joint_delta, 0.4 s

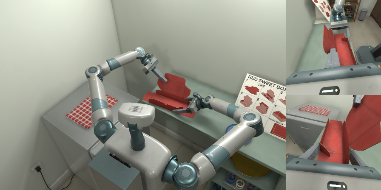R joints 97 23 -115 92 -22 26 -75, 616 115 17, -7 84 -54, 100 8 0, 103. L joints 104 54 -101 81 144 -69 112, 671 255 146, 4 -76 -64, -100 -7 3, 0. Torso joints 629. Base. Camera -424 -481 1316, 54 47 -70, 58 -81 -9

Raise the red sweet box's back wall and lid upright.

R499498498498499501499496 L504580490560492493481500 B500500500
